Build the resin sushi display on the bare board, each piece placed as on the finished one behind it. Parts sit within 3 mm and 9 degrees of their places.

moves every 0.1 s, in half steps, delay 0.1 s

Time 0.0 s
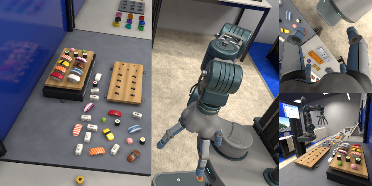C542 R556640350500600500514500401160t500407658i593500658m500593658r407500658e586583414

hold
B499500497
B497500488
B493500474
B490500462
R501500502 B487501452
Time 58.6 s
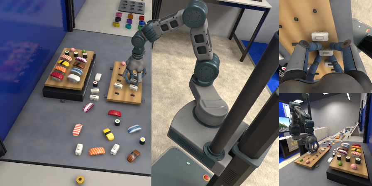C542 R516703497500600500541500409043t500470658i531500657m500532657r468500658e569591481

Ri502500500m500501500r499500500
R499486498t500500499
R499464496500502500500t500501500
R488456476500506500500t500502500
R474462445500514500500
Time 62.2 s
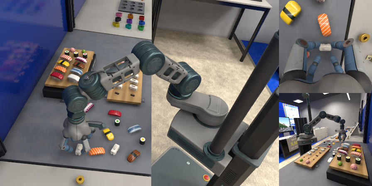C542 R462704384500600500426500433053t500464658i536500657m500536657r464500658e520611417

R500526500
R500514500
hold
hold
hold
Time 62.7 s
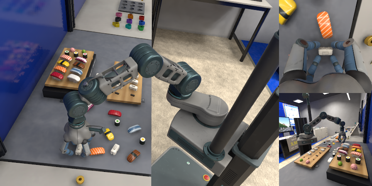C542 R462709385499600500426500433053t500464658i536500657m500536657r464500658e519613417

Rt500505500i496500500m500496500r505500500
hold
R500500500t500505500i496500500m500496500r505500500
Rt500505500i496500500m500496500r505500500
Rt500505500i496500500m500496500r505500500
R500498500t500505500i496500500m500496500r505500500
R501482502500498500500t500500499i496500501m500496501r500500499
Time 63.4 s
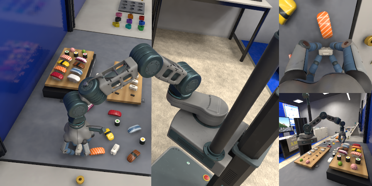C542 R462709385499600500426500433040t500472658i530500657m500531657r471500658e519613417

R502462508500494500500t500499499i496500500m500501500r500500499
R512448530500486500500t500503499i499500499m500498499r504500498
R523444558500478500500t500507498i495500497m500493497r510500497
R530454581500470500500t500510497i490500495m500488495r514500495
R536470591499464498500t500509497i488500495m500487495r514500495
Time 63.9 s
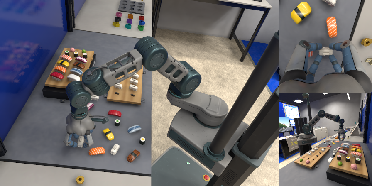C542 R464700391499600500433499426037t500473657i528500657m500529657r472500657e523607423

R536486593501462497500t500509497i489500496e539476569
R536494591502462499500m500489496
R534498588500462500500
R531500583499460498500
R531500583501460497500
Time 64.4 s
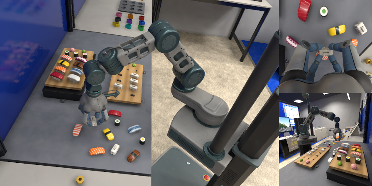C542 R473695415499600500462499407034t500474657i527500657m500527657r473500657e534599440

R531498583502462499500
R532498580500462500500
R533500582500462500500
R531500584500462500500
R532500586502462499500
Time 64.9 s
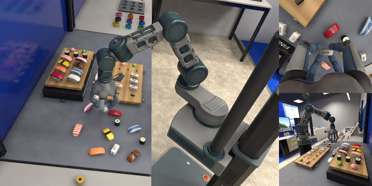C542 R482695437499600500498500400034t500474657i527500657m500527657r473500657e543595453

R534500592502462499500
R537500595499462498500
R536502593499468498500
R533508584500472500500
R523518560502480499500
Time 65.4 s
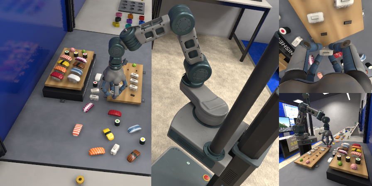C542 R491696462500600499532499405034t500474657i527500657m500527657r473500657e552593466

R514524536502488499500
R505518515
R502506506
hold
hold
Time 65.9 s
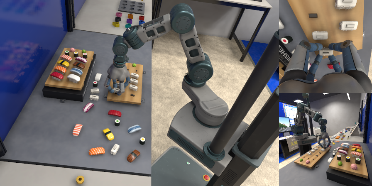C542 R495700471500600500542500409034t500474657i527500657m500527657r473500657e554593470

R499502498
R499506498
R497510499
R497510499
R500510500
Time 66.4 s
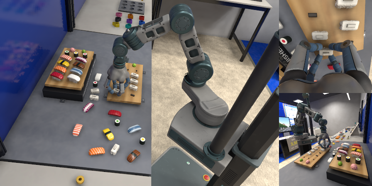C542 R494701471500600500541500409034t500474657i527500657m500527657r473500657e553594469

R500510500
Ri490499496m499489496r513499496
Ri490499496m499489496r513499496
Ri490499496m499489496r513499496
Ri490499496m499489496r513499495
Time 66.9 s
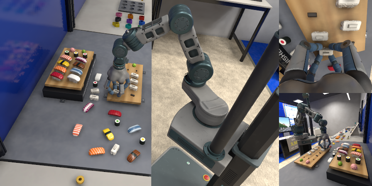C542 R494703471500600500541500409034t500474657i527500657m500527657r473500658e552594469

Rt500506498i492499497m499492497r510499496
Rt500502499i497500499m500497499r503500499
Rt500499500i501500500m500501500r499500500
Rt500497500i503500500m500503500r497500500
Rt500495500i505500500m500505500r495500500
Rt500491500i509500500m500509500r492500500
Ri509500500r493500499
Rt500496500i504500501m500503501r496500500
R502494499
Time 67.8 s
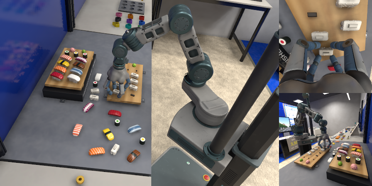C542 R494703471500600500541500409052t500465658i535500657m500535657r465500658e552594469

R501476496498502501500t500501500i498500500m500499500
R500458487498506501500r501500500
R502456460500518500500i499500500
R505468431500530500500
R505484418500536500500
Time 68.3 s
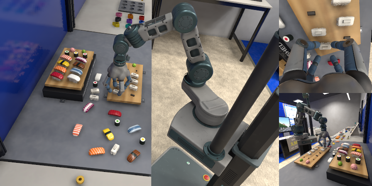C542 R495696467500600499535500406052t500464658i536500657m500535657r464500658e556592468

R505494423500538500500
R503498430499538498500
R504500434499538498500
R504500434500538500500
R505500436500538500500
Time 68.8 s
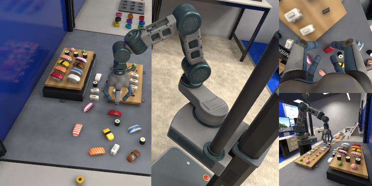C542 R496693447500600500501500400052t500465658i536500658m500535657r464500658e556590460

R504500440499538498500
R504500440499538498500
R504500440498538501500
R504500440498536501500
R503500442500536500500
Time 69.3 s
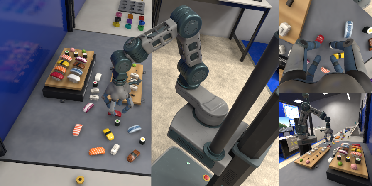C542 R497693430500600500466500406052t500465658i536500658m500535657r464500658e554589452

R502500441500538500500e492506475
R504500440500538500500e492508475
R506500439500538500500
R503500436500538500500
R502500434498538501500
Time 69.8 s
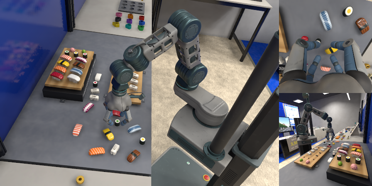C542 R498693414500600500436500424052t500465658i536500658m500535657r464500658e551590445

R504504434498538501500
R505512431500536500500
R505522429500536500500
R503528432498534501500
R503534451498528501500
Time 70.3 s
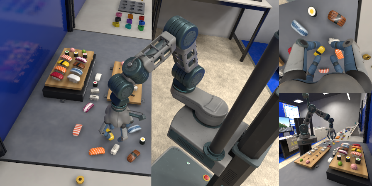C542 R499696396500600501413500450052t500465658i536500658m500535657r464500658e547592434

R503536470500520500500
R502524487
hold
R500500500498500501500
hold
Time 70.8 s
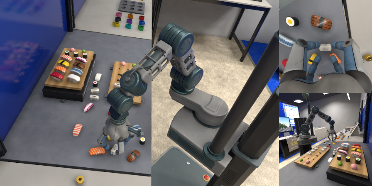C542 R499703388500600501407500464052t500465658i536500658m500535657r464500658e543595427

R500502500t500501500i499500500m500499500r502500500
R501514502t500504499i494500498m500495499r507500498
R501526502t500501500i499500500m500499500r501500500
R501530502
R500526500
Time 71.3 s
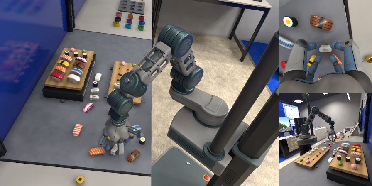C542 R499706388500600500407500464047t500467657i532500657m500533657r468500657e542596426

R500514500r499500500
R500504500
hold
hold
R500502500t500505500i495500500m500496500r505500500
hold
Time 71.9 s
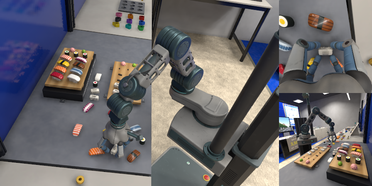C542 R499709388500600500407500464049t500466657i534500657m500534657r466500657e541598425

R500502500t500505500i495500500m500496500
R500498500t500505500i495500500m500496500r505500500
R500484500499502498500t500505500i495500500m500496500r505500500
R502466506499506498500t500500499i495500500m500496500r499500500
R504450526500514500500t500503498i497500498m500496498r504500498
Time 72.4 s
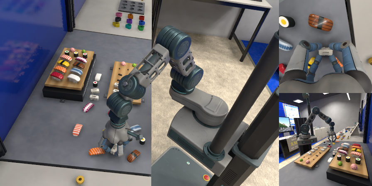C542 R499707388500600500406500465038t500472658i528500658m500530658r471500658e541597426

R509446548500524500500t500506497i493500496m500492496r509500496
R513456565500532500500t500509497i489500495m500488495r514500495
R514470571500536500500r513500495
R514482571500536500500i489500496
R514490569500536500500
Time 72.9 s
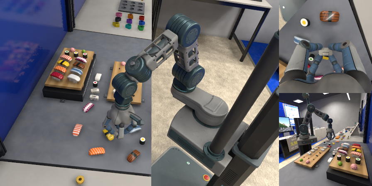C542 R502696403500600499400500491036t500473657i526500657m500528657r473500657e549591438

R513494567502536499500
R513498565502536499500
R512500563500536500500
R512500563499536498500
R514500563501536497500
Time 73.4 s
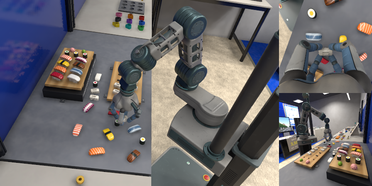C542 R506695421499600499403500524036t500473657i526500657m500528657r473500657e556588448

R513500561502536499500
R511498561500536500500
R511500561500536500500
R511500561500536500500
R514500563502536499500
